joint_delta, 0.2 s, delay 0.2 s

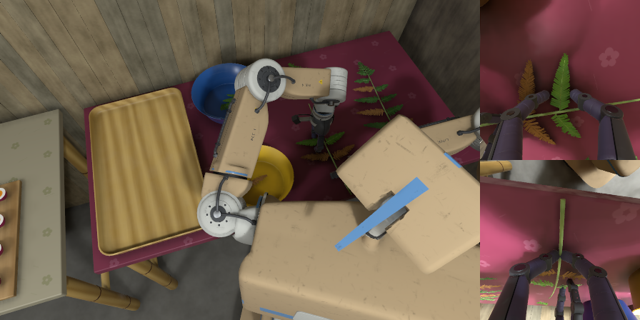R joints 112 -5 -104 117 -68 -17 87, 343 14 17, 34 24 -91, -57 82 0, 0, tips 0 -8 145, 0 8 146. L joints 119 1 -123 83 -60 29 11, 435 103 22, -2 -1 -100, 95 31 -3, 31, tips 0 24 146, 0 -24 147. Torso joints 330. Base. Camera -167 151 949, 45 17 -88, 25 -97 -6

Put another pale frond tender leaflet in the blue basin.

Rt500512494i500481490 L499499499498500501499489t500495500i500506500 B500500500
